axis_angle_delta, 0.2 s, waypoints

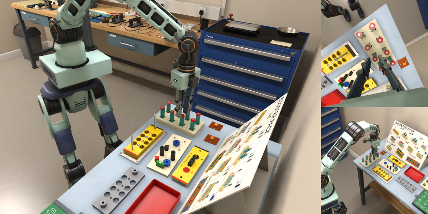R 539 224 941, 0 1 -100, -1 100 1, 30. Base. Camera 1076 -355 1488, -63 54 -56, 64 77 3

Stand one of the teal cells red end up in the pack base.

position: 0.0 0.1 -1.5; rotation: 0.92 0.09 -0.38 0.1
